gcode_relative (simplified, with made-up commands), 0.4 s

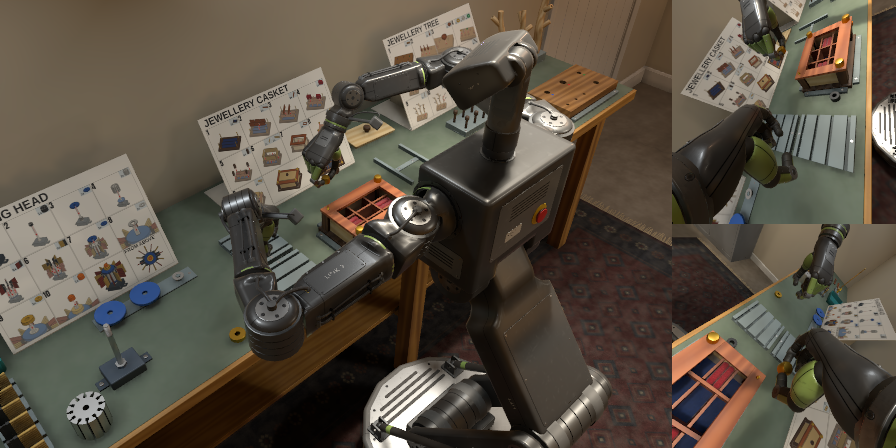R 434 92 166, 2 1 -100, -17 99 1, 8, tips 18 31 106, 18 62 108, 7 45 63, -11 43 56, -22 42 51. L 353 324 158, 0 -1 -100, -64 77 -1, 16, tips 17 -25 107, 18 -69 107, 6 -43 74, -10 -41 66, -21 -39 60. Base. Camera -509 877 1125, 56 -49 -67, -66 -75 -1

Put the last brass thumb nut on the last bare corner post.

T1 G91 G1 X-2.5 Y0.6 Z-6.0 A-0.2 B0.1 C5.4 S0.0
T2 G91 G1 X0.0 Y-0.4 Z0.1 A0.0 B0.0 C0.0 S15.9
